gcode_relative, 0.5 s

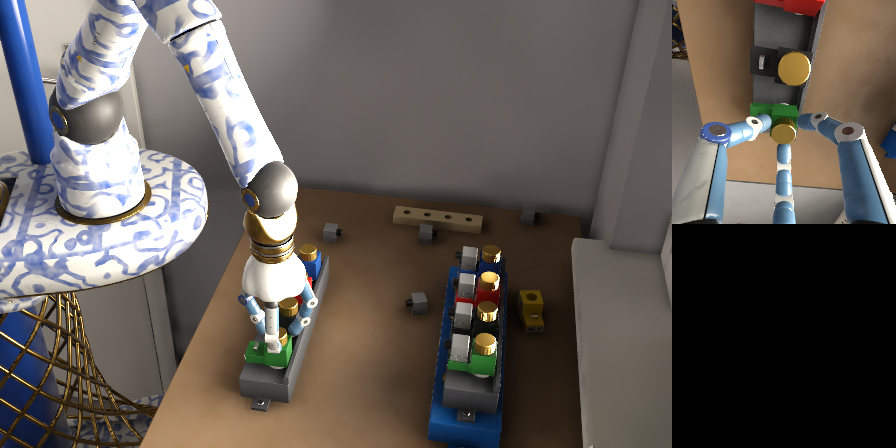R 330 -304 919, 0 0 -100, 76 -65 0, 35, tips 0 -25 146, 22 13 146, -22 13 146. Base. Camera 301 -1218 1758, 10 81 -58, 99 -13 0

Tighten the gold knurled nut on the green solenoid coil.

G91 G1 X-0.3 Y-0.7 Z-0.5 A-0.2 B0.1 C57.6 S35.4
